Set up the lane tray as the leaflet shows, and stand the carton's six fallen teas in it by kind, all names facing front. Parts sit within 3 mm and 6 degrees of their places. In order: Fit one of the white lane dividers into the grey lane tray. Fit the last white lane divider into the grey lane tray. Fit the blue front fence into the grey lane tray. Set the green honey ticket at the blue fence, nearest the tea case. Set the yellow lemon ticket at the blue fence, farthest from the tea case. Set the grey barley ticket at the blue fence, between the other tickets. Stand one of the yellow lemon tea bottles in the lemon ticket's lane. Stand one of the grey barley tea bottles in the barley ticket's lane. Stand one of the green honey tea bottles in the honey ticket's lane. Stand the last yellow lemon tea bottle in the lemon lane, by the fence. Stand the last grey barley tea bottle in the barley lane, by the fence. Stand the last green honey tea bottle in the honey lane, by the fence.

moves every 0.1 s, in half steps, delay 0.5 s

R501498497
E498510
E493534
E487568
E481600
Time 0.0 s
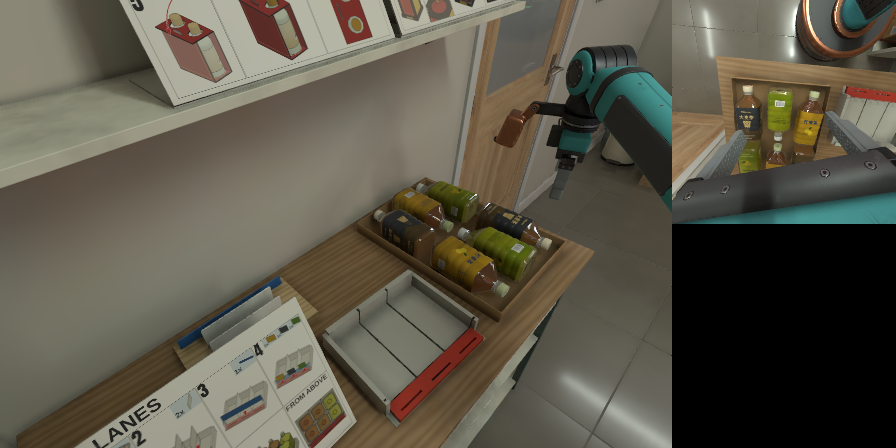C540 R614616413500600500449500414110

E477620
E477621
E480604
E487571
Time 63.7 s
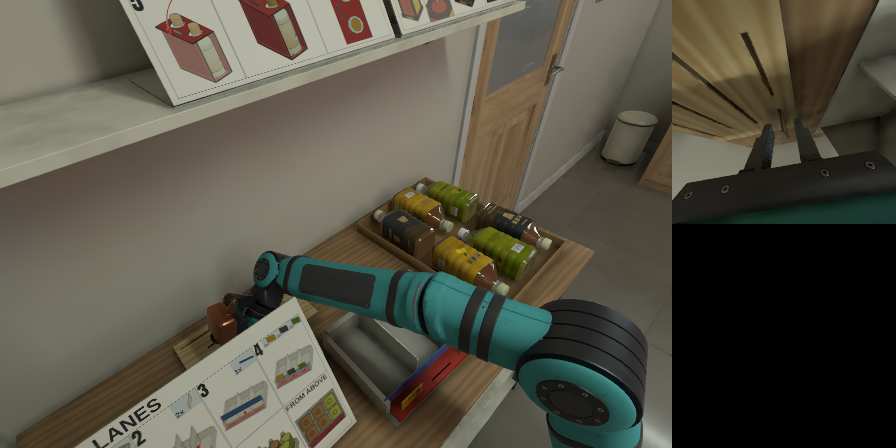C540 R427685355447571453567500426029

hold
hold
R501492499
R501482499
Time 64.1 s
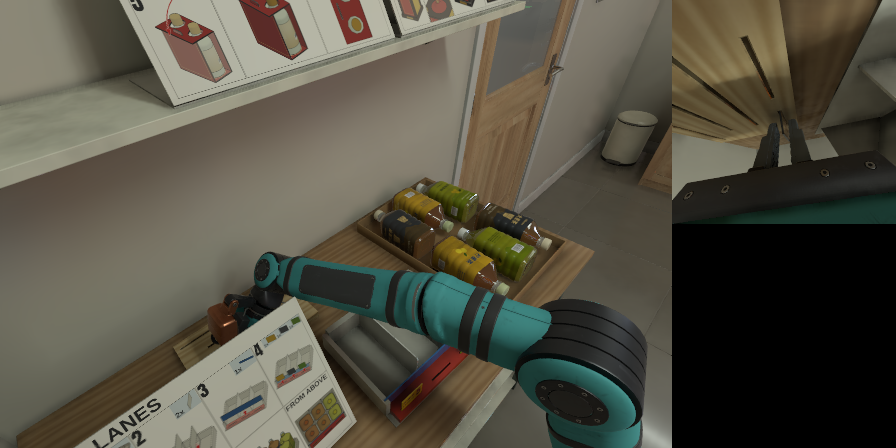C540 R427685354447571453567500426002

R501460499
R503436500
R510408504
R523388507501502499500
R546378517
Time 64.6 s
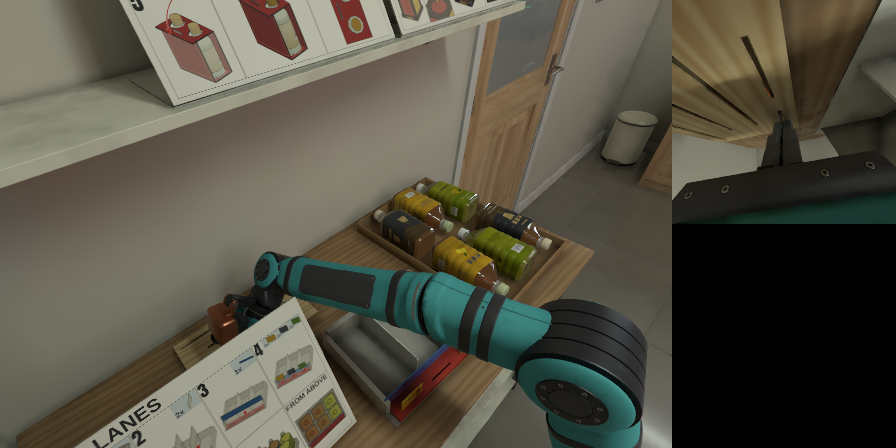C540 R427684354447571453567500426002

R572378527503502497500
R597388538503502497500
R616400547504502495500
R629420544504502495500
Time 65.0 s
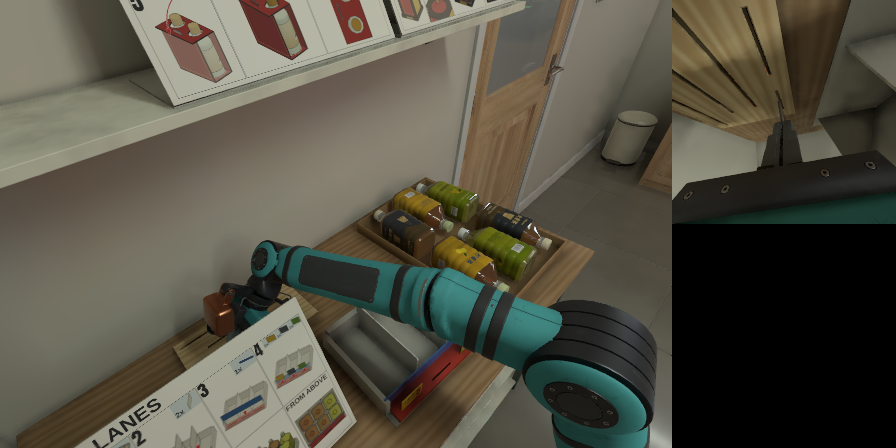C540 R429672355447571453567500425002

R640440537505502494500
R649464517504502493500
R656482499504502493500
R663494481504504493500
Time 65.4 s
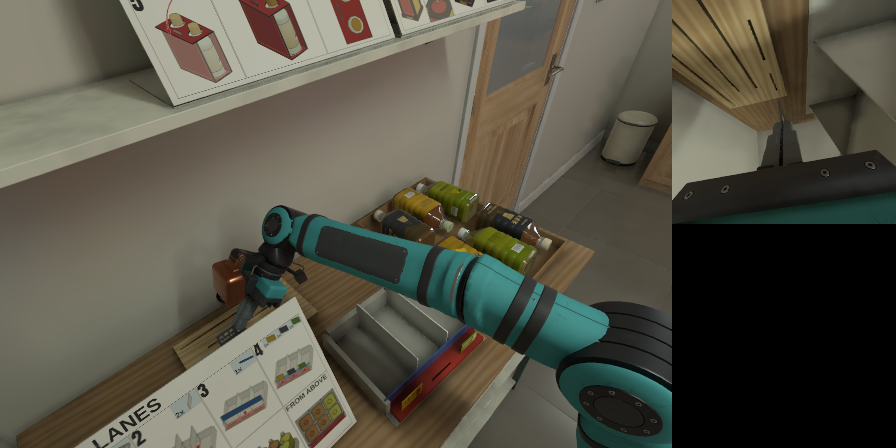C540 R442654361448572455565500424002

R665498469505504494500
R667500462505502494500
R665502460505502494500
R666502460
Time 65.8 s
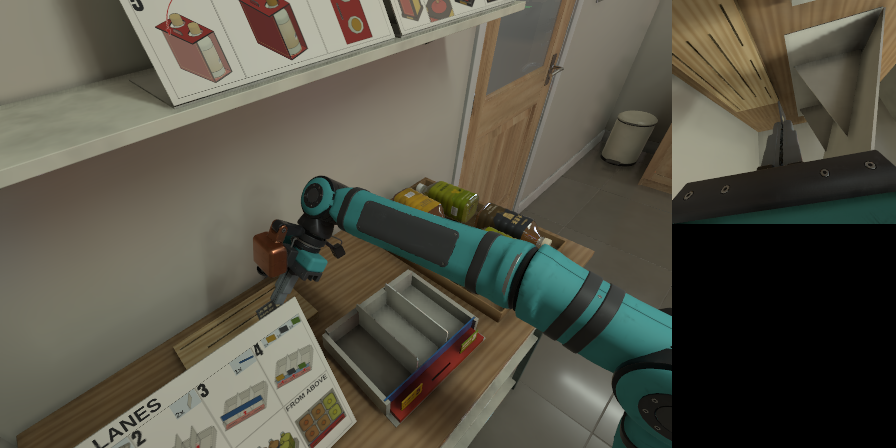C540 R465646365449575457564500424002

R665502459504502495500
R662512458
R655526460
R647550463
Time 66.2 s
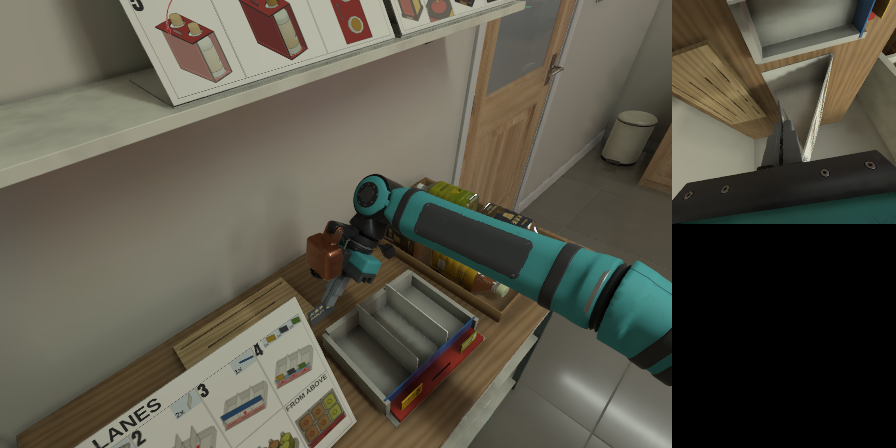C540 R492646360450577460563500422002

R637572466500498497500
R627590468
R615602471
R592602481
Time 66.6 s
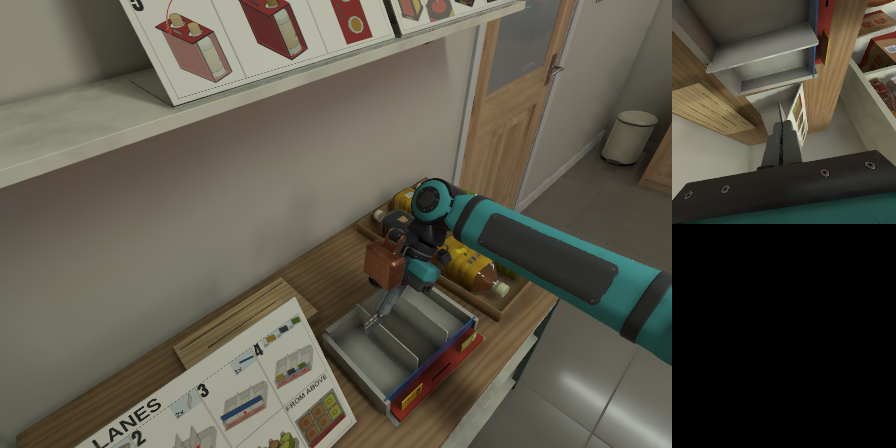C540 R518647354451578462562501422002

R566598491
R536582500
R515566507
R502544507
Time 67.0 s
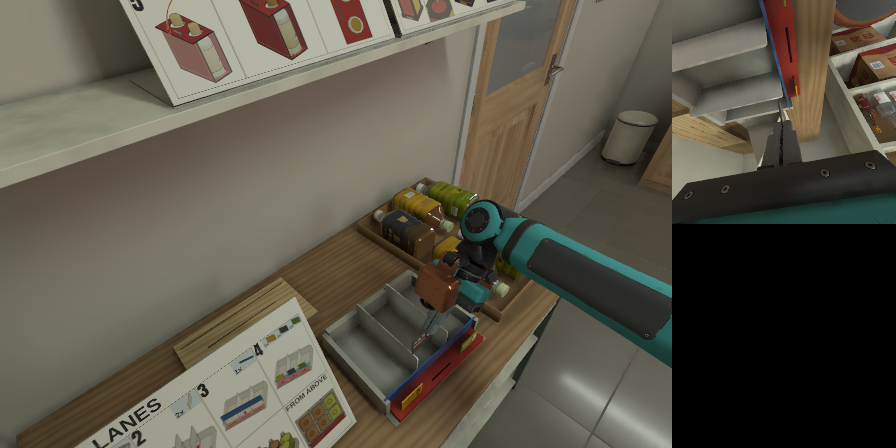C540 R539660349451578462562501422002

R500526503
hold
hold
R500500500
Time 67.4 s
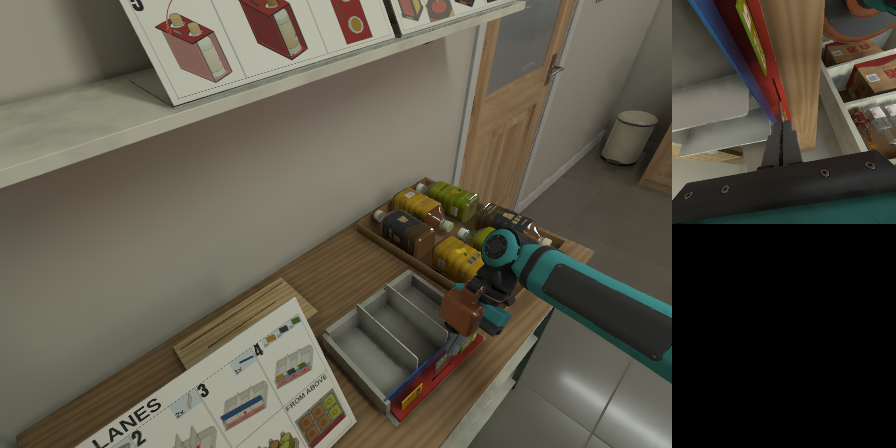C540 R547674349452579461563500422002

hold
hold
R501498498
R501500498
